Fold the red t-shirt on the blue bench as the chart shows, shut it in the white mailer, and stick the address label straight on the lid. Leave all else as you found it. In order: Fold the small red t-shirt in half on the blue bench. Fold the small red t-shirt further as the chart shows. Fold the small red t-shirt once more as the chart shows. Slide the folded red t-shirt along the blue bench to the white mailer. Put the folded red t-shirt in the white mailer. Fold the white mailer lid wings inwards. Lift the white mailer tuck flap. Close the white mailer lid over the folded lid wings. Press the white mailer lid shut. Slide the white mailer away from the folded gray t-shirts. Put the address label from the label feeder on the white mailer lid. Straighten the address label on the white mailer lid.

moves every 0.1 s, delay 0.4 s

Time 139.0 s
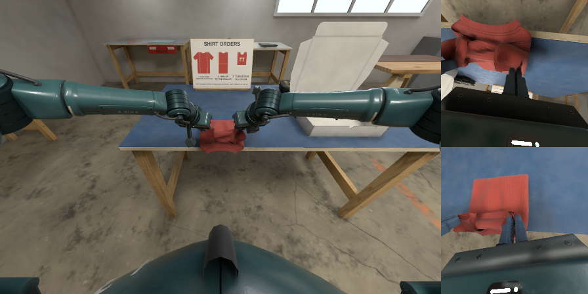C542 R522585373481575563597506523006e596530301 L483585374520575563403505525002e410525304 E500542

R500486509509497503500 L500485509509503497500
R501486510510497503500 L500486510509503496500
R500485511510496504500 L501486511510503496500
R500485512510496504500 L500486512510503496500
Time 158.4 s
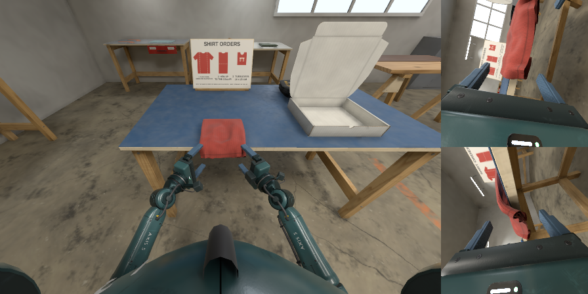C542 R522609357454503589500600497099e568618237 L483607357548504588499600496100e439618237 E500542

R496500510 L505500509e505499509
R496500508 L504500508e504499507
R497500505 L503500505e503500505
R499500502 L501500503e501500503
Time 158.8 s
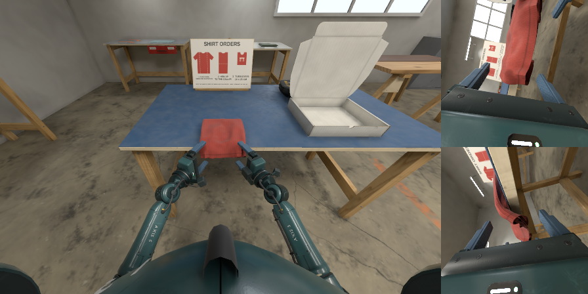C542 R520609361454503589500600496099e565618241 L485607362548504588499600496100e441618241 E500542

R500500501 L500500501e500500501
hold
hold
hold
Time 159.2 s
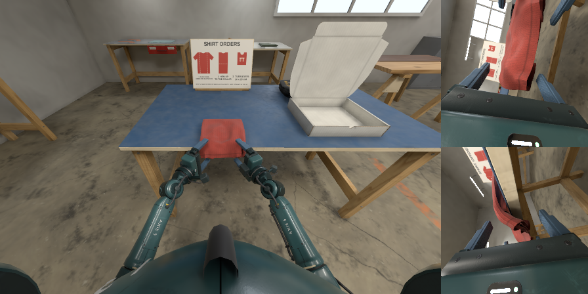C542 R518609365454503589500600497099e564617245 L487607365548504588499600496100e443618244 E500542

hold
R500499500500500500489 L500499500500500500489
R500498500500500500479 L500498500500500499478
R500497500 L500498500
R500498499500500500482 L500498500500500500481
R500498499
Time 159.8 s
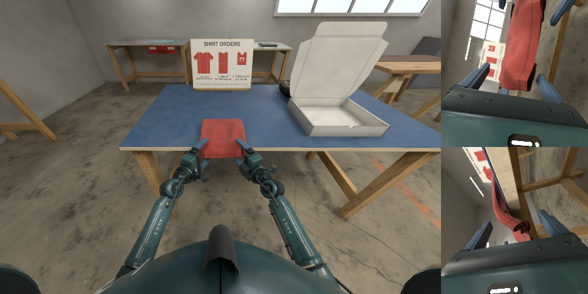C542 R518609365454503589500600496098e563617245 L487607365548504588499600496099e443618245 E500542

R500498500500500500487 L500498500500500500487
hold
R500499500500500500487 L500499500501500499487
R500498500 L500499500
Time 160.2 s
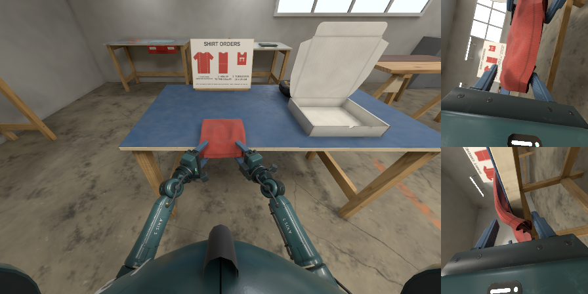C542 R518608365454503589500600496067e563617245 L487606365548503588500600496068e443618245 E500542

R500498500500500500487 L500498500500500500487
hold
R500499500500500500490 L500499500500500500487
R500499500500500500490 L500499500
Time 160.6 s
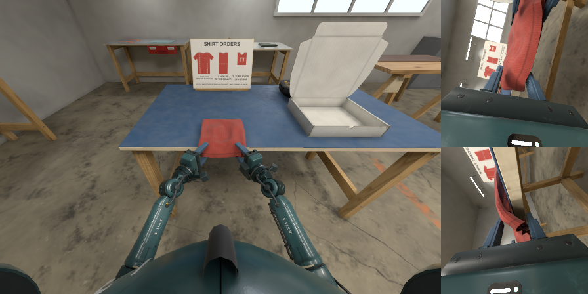C542 R518607365454503589500600497046e562617245 L487606365548502588501600497046e443618245 E500542

R500498500 L500498500
R500499500500500500490 L500499500500500500490
R500500500500500500490 L500500500500500500490
R500500500500500500492 L500500500500500500492
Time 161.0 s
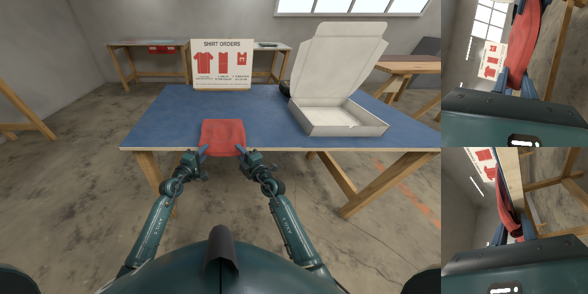C542 R518606365454503589500600496025e562617245 L487605365548503588500600497025e444618245 E500542

R500500500500500500492 L500500500500500500492
R500500500500500500495 L500500500500500500495
hold
hold
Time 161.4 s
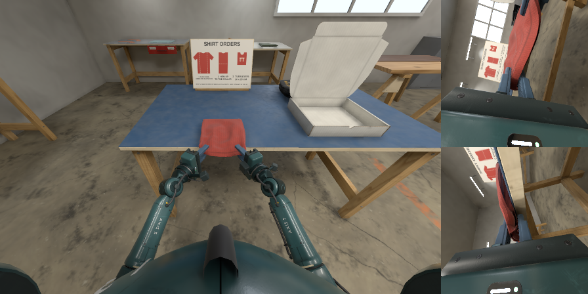C542 R518606365454503589500600496012e562617245 L487605365548503588500600497012e444618245 E500542

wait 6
Le493500502
Le488499503
R500499500e496500499 L500498500
R500496500e492500499 L501496500499500500500e500500502
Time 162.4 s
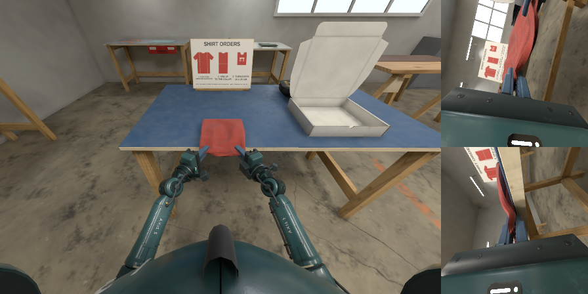C542 R518606365454503589500600497007e562617245 L487605365548503588500600497006e444618245 E500542

R499492500498500500500e489501500 L500493500498500500500
R499489500497500500500e487500501 L500489501497500501500
R500487501497500500500e485499502 L500487501496500501500
R500486501496500500500e486499505 L500485501496500500500
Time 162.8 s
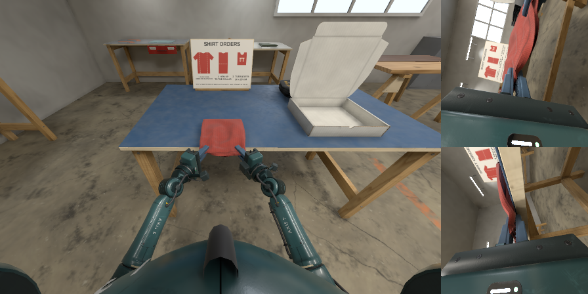C542 R518606365454503589500600496007e561617245 L487604365548503588500600497006e441617246 E500542

R500485501494500500500e492499508 L500486501494501500500
R500485501493500500500e497498511 L500485501493500500500e506498511
R500485502493500500500e497497513 L500485502492500500500e499497514
R500486502492500500500e497497515 L500486503492500500500e499497516
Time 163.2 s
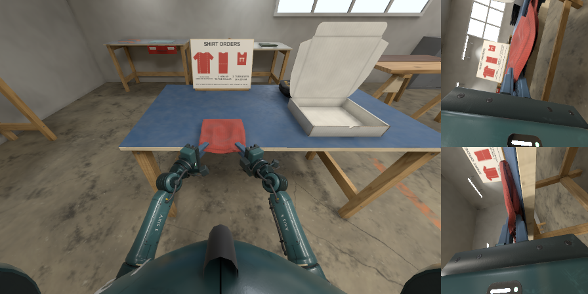C542 R518601365454507588500600492007e556617245 L487600365548507588500600492006e445617246 E500542

R501486503492500500500e498496517 L500486503492500500500
R501485504492500500500 L501485503492500500500
R500485504492500500500 L501485504492501500500e500494521
R499486504492500500500 L500486504492501500500e497493522
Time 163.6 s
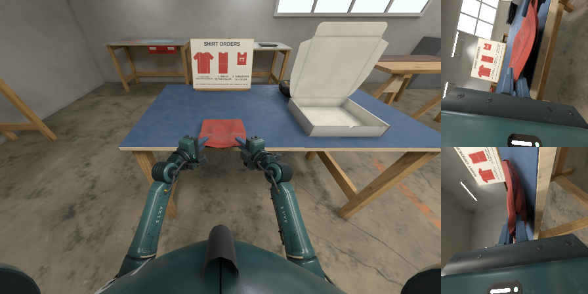C542 R518594366454516587500598482007e553617249 L487593366548517586500598481006e448616251 E500542

R500486505493500500500 L499486505493500500500
R501487505493500500500 L500487505493500500500
R500489504494500500500 L500490504494500501500
R499491503495500500500 L500492503495500501500
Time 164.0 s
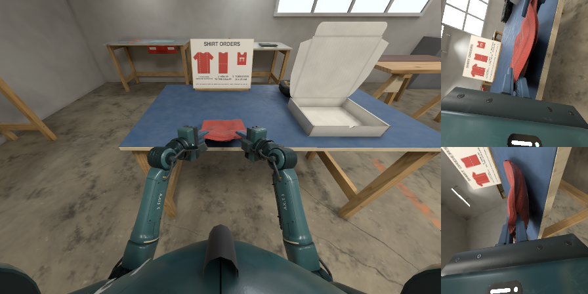C542 R518588367454526585500596470007e552614257 L487587368548527584499595470006e449614259 E500542

R500494502497500500500 L500494502497500500500
R501498501498500500500
hold
R500500500
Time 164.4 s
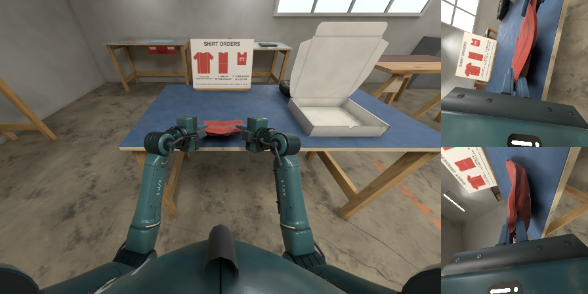C542 R518583369454534582500592462007e550611265 L487582369547535581499592461006e450611267 E500542

hold
hold
hold
hold
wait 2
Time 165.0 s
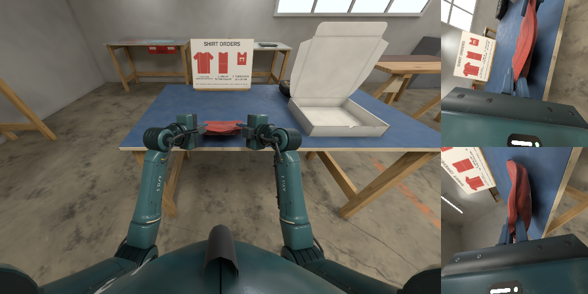C542 R518582370454536581500591459007e550610268 L487581370547536580499591459006e450610269 E500542

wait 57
R500496501498500500500 L500496501498500500500
R500492501497500500500 L500492501496500500500
R500488502495500500500e505492516 L501488502494500500500
R500486503494500500500e512489522 L501486503493501500500e497489520
R500483504492500500500e516486526 L501483503493501500500e489485525
R500481503492500500500e516482528 L500482503492500500500e485483527
R500480503492499501500e516480528 L500481503491500500500e485480528
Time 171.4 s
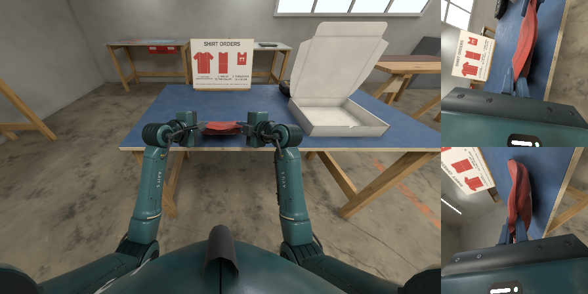C542 R518580370454539580500590456007e550609270 L487579370547539579499590456006e451609271 E500542

R500481503491499501500e516478527 L501480503491501500500e485477527
R500480503491500500500e515476526 L500481503492501500500e486476525
R499480502491500500500e514474525 L500481502492500500500e486475524
R499480502491500500500e513474523 L500481502491500500500e487474523
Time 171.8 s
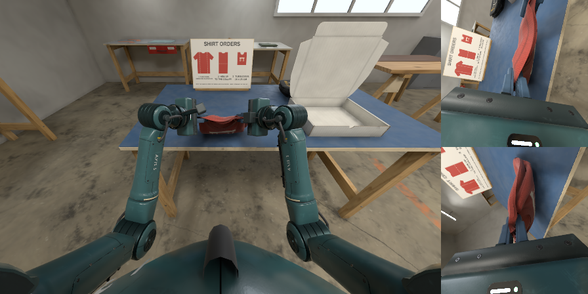C542 R518572371454547575500585447007e556603280 L487571372548548574500584446006e447603282 E500542

R500480502492500500500e512473521 L501481502491500500500e489472522
R500480502492500500500e512472520 L500480502491500500500e489471520
R500481502491499500500e511471518 L500480502492501500500e490470519
R500481501491499500500e510470517 L500480502492501500500e491470517
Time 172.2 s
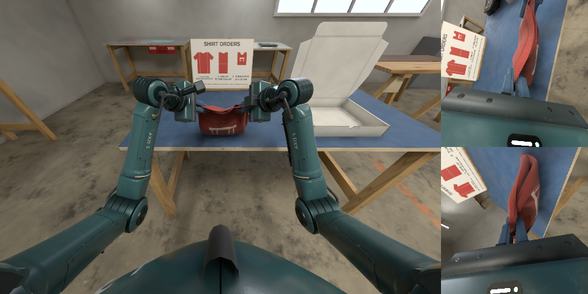C542 R518564373453556568499577436007e562593291 L487563373548557567499577436006e441593293 E500542

R500480501492500500500e509470515 L500481501491500500500e492469515
R500480501492500500500e508469514 L500481501491500500500e493469513
R500480501491500500500e506469512 L501481501492500500500e493468512
R501481501491500500500e501470511 L500481501492500500500e495468511
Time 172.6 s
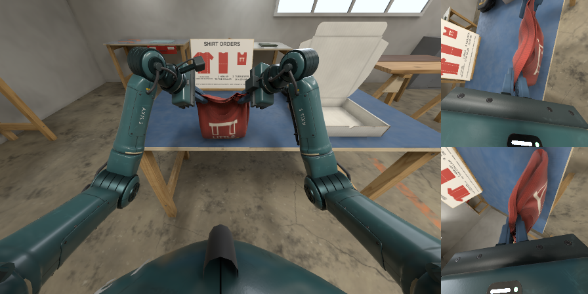C542 R518556374453565560500568427007e567581300 L487554374548565559499568427006e437580302 E500542

R500481501491500500500e500470509 L500480501491500500500e500469510
R499480501492500500500e502469508 L500480501491501500500e502469508
R500480501492500500500e504468507 L501481500492501501500e500468506
R500480500491500501500e503467505 L500480500492500501500e498467505
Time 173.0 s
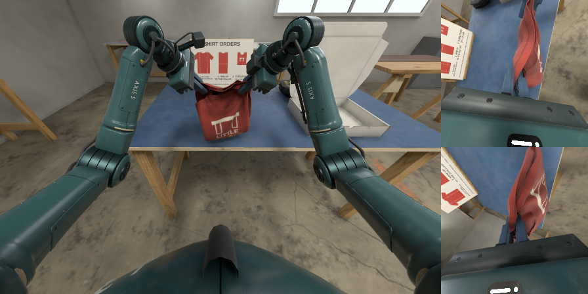C542 R518547374454572552499558419007e570568306 L487546374548572551500558418006e434567307 E500542

R500480500491500500500e501467504 L500480501492499500500e500467503
R500481500492500500500e500468502 L500482501492500500500e502471502
R500484500494500500500e500483502 L500485500493500500500e504474501
R501487500495500500500e500478500 L500487500495500500500e502478500
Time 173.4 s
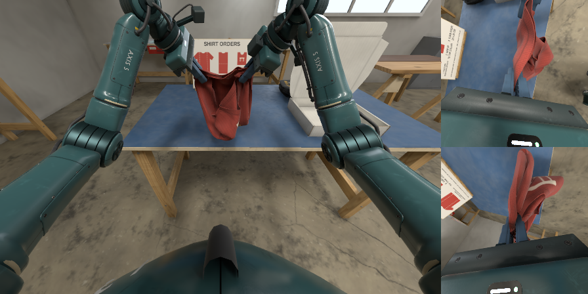C542 R518539375453578542499547412007e571554310 L487538375547578541499547412006e433553311 E500542

R499490500496500500500e501479499 L500490500496500500500e502482501
R500494500498500500500 L500495500
hold
L500500500
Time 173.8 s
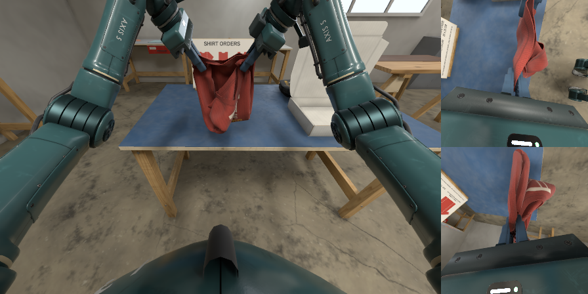C542 R518531375453582534499538407007e571541311 L487530375547582532499536407006e434540312 E500542

hold
hold
hold
R500500500499500500500
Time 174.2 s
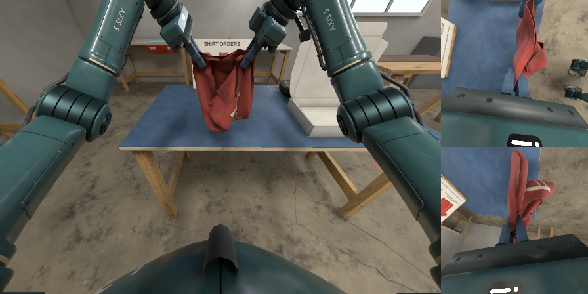C542 R518530375453583531499535406007e571536311 L487528375547583530499534406006e435536312 E500542

hold
hold
hold
hold
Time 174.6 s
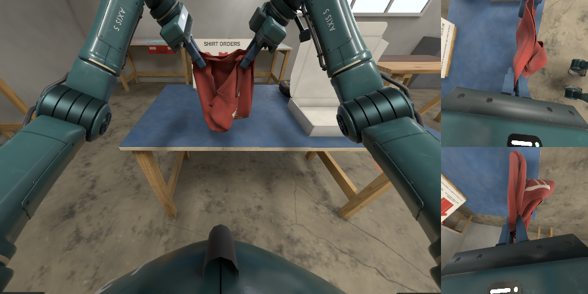C542 R518530375453583531499535406007e571536311 L487528375547583530499534406006e435536312 E500542

hold
hold
hold
hold
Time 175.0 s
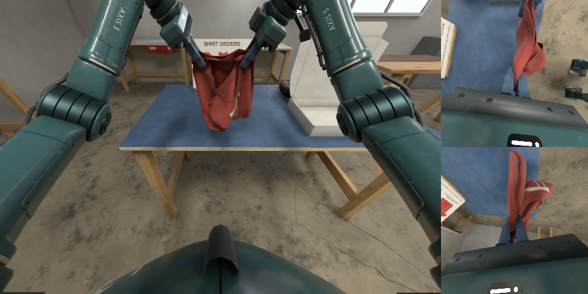C542 R518530375453583531499534406007e571536311 L487528375547583530499534406006e435536312 E500542

hold
hold
hold
hold
hold
